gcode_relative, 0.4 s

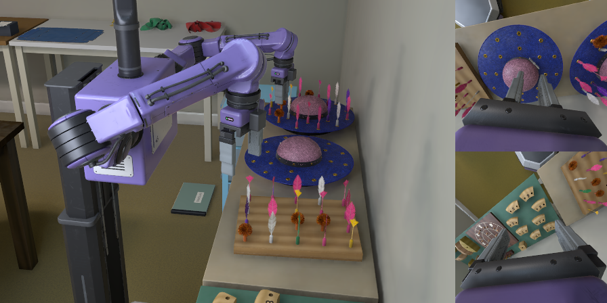R 403 -332 439, 0 0 -100, 39 92 0, 94. L 421 504 252, 0 1 -100, 32 95 1, 32. Base. Camera 547 -1324 965, -15 88 -45, 98 17 0

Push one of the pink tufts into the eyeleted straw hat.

T2 G91 G1 X-0.1 Y-16.6 Z-4.1
